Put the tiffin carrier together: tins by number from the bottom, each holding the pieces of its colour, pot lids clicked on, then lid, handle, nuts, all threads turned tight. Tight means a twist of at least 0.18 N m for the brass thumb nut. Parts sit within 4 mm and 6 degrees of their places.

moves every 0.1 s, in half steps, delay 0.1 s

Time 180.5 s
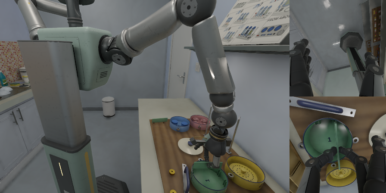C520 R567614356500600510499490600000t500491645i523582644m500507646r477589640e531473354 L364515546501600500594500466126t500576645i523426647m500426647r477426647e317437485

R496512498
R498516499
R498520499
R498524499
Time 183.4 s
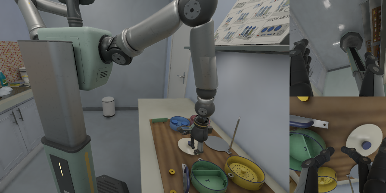C520 R559615380500600510495490599014t500483645i523600631m500515647r477597634e533473356 L364515546501600500594500466126t500576645i523426647m500426647r477426647e317437485

R467500600500496500500i500501499r500503497
R466498601499496502500
R464498601499496502500r500501499
R466500601500496500500i500501499r500503497
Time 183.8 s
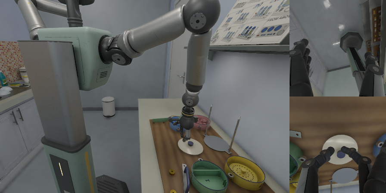C520 R551614405499600509492491599014t500483645i523601630m500515647r477600631e540479362 L364515546501600500594500466126t500576645i523426647m500426647r477426647e317437485

R467498600500496500500
R466498601500496500500i500502498r500503497
R466498601500496500500r500503497
R465498599500496500500
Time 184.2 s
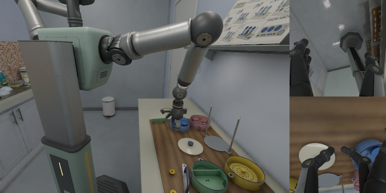C520 R545615425499600508489492599014t500483645i523601631m500515647r477601631e547487368 L364515546501600500594500466126t500576645i523426647m500426647r477426647e317437485

R467498600500496500500
R466500601500494500500
R466500601
R466498597500496500500
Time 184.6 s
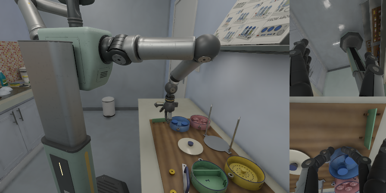C520 R536615450499600508485492599014t500483645i523601631m500515647r477600631e556506386 L364515546501600500594500466126t500576645i523426647m500426647r477426647e317437485

R469498592500496500500
R473498574
R482498551500498500500
R491498522
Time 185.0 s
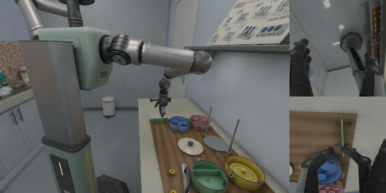C520 R531615468498600508483492598014t500483645i523601631m500515647r477600631e558516399 L364515546501600500594500466126t500576645i523426647m500426647r477426647e317437485

R496498505
R499498497
hold
hold
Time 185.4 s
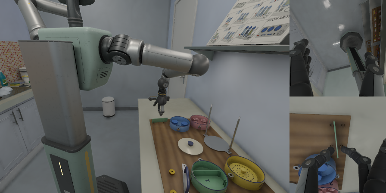C520 R530614471499600508482492598014t500483645i523601631m500515647r477600631e558518402 L363515546501600500594500466126t500576645i523426647m500426647r477426647e317437485

hold
R499514497t500497500m500503500e501498507
R499530497
R500540500
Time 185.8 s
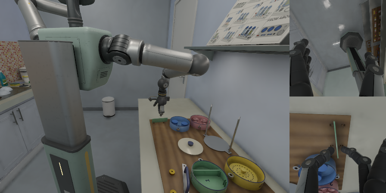C520 R530617471499600507482492598016t500482645i523601631m500516647r477600631e558518403 L363515546501600500594499466126t500576645i523426647m500426647r477426647e317437485

R499548497
R499540497
R501524498
R498510499
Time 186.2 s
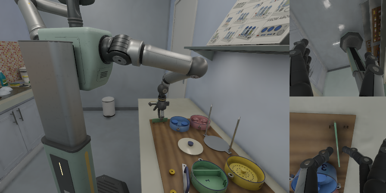C520 R530625471498600507482492598020t500480645i523601631m500518647r477600631e558521404 L364515546501600500594500466126t500576645i523426647m500426647r477426647e317437485

hold
hold
hold
Rt500504500i500502498m500496500r500502498
Rt500506500m500495500
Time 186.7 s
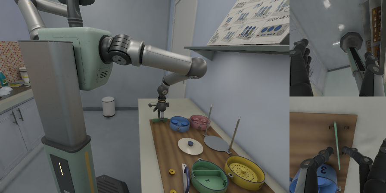C520 R530627471498600508482492598019t500481645i523601631m500517647r477600631e558521405 L363515546501600500594499466126t500576645i523426647m500426647r477426647e317437485

R498498499m500495500
Rt500506500i500502498m500495500
Rt500506500m500495500
Rt500506500m500495500
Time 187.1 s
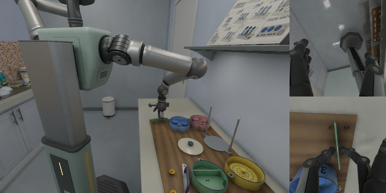C520 R530627471498600508482492598006t500487645i523600631m500511647r477600632e558522405 L363515546501600500594499466126t500576645i523426647m500426647r477426647e317437485

R498500499t500506500m500495500
Rt500505500m500494500
Rt500502499m500496498
Rt500505497i500501499m500491495r500501499
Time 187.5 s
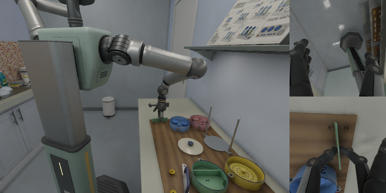C520 R530627471498600508482492598000t500491646i523600632m500509648r477600632e558522405 L363515546501600500594499466126t500576645i523426647m500426647r477426647e317437485

Rt500508495i500497503m500486492r500497502
Ri500494505r500494505
Rt500508496i500493505m500487494r500494505
Ri500502498r500502498
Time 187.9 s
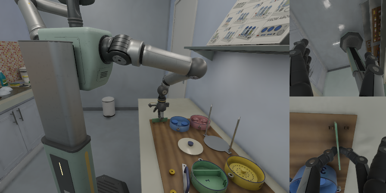C520 R530627471498600508482492598000t500492644i523595636m500508646r477593637e558522405 L364515546501600500594499466126t500576645i523426647m500426647r477426647e317437485

Ri500502498r500502498
Rr500502498
Ri500504497r500504497
Ri500505496r500505496
Rr500505496
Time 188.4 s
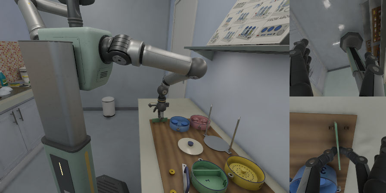C520 R530627471498600508482492598000t500492644i523599632m500508646r477596634e558522405 L363515546501600500594500466126t500576645i523426647m500426647r477426647e317437485

hold
hold
hold
hold
R498474499
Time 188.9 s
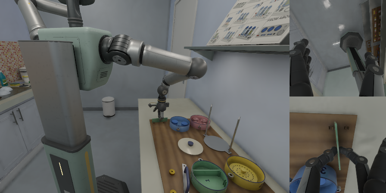C520 R530627471498600508482492598000t500492644i523600632m500508646r477600631e558522405 L363515546501600500594499466126t500576645i523426647m500426647r477426647e317437485

R498448495500498500500
R502436477500494500500
R507436454500492500500
R515448427500494500500
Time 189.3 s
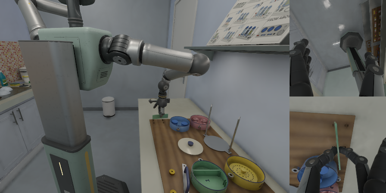C520 R531615466498600508479492597000t500492644i523600632m500508646r477600631e558514398 L363515546501600500594499466126t500576645i523426647m500426647r477426647e317437485

R523464407
R529478394500504500500
R530488392500508500500
R530494397500510500500
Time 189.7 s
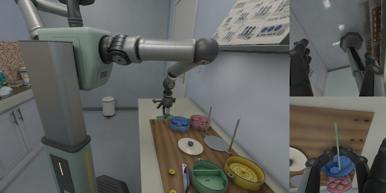C520 R536609447498600508480492598000t500492644i523600632m500508646r477600631e555502382 L364515546501600500594499466126t500576645i523426647m500426647r477426647e317437485

R531494395500510500500
R532496393500508500500e451436436
R531496395500508500500e450444442
R529496394500506500500e450448451
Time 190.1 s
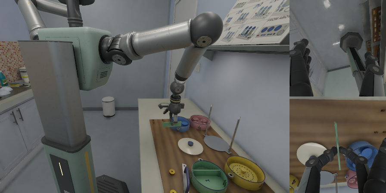C520 R544609422499600508488492599000t500492644i523600632m500508646r477600631e542483363 L364515546501600500594499466126t500576645i523426647m500426647r477426647e317437485

R530498392500506500500e451452458
R530498392500506500500e454460466
R529498394498506499500e459466474
R530500392498506499500e466472479
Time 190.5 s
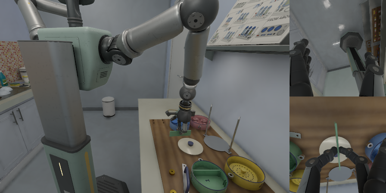C520 R551608401499600508491492599000t500492644i523600632m500508646r477600631e534475357 L364515546501600500594499466126t500576645i523426647m500426647r477426647e317437485

R530500392500504500500e469478481
R528502393500504500500e473486482
R527504395500506500500
R529504394498506499500
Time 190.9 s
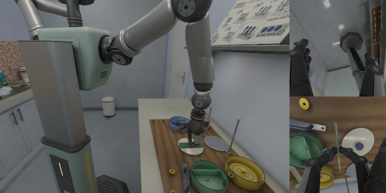C520 R558609375499600508496492600000t500492644i523600632m500508646r477600631e526470351 L364515546501600500594499466126t500576645i523426647m500426647r477426647e317437485

R528504396498506499500
R528508396
R528510398501504498500
R521512421
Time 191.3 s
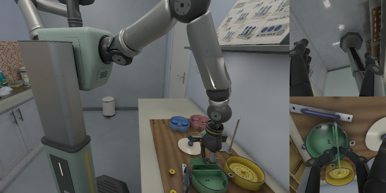C520 R565611352500600508499492600000t500492644i523600632m500508646r477600631e526473349 L364515546501600500594499466126t500576645i523426647m500426647r477426647e317437485

R513510446
R504506473
R500500491498500499500
hold
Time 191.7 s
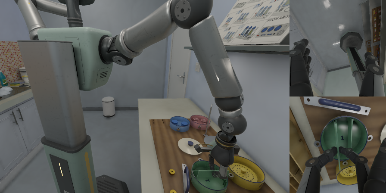C520 R567613345500600508500492600000t500492644i523600632m500508646r477600631e526475349 L364515546501600500594500466126t500576645i523426647m500426647r477426647e317437485

hold
hold
hold
R497502496504500500500
R497506496506500501500
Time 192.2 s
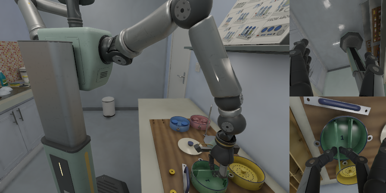C520 R567613345500600508500492600000t500492644i523600632m500508646r477600631e526475349 L364515546501600500594500466126t500576645i523426647m500426647r477426647e317437485

R498510499
R496510500
R497512501
R498516499
